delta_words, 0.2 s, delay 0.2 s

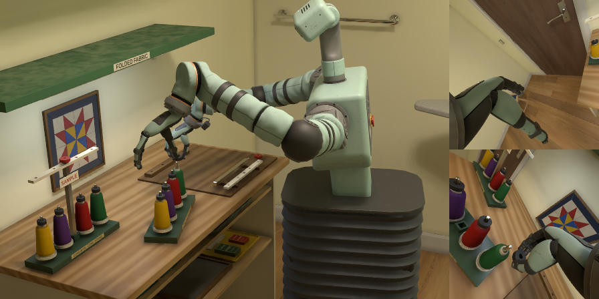R -175 784 2085, 1 100 1, -100 1 -2, 19, tips 13 23 105, 18 55 105, 4 54 106. L -171 555 1462, 0 100 0, 84 0 54, 81, tips 13 10 103, 18 -89 104, 3 -90 105. Base. Camera 948, -1 34 94, 100 3 0

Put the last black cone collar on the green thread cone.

R left 4 up 15 near 25 tipnear 1 ccw 5 close 15t500509498i500496499m500495499 L right 0 B500500500
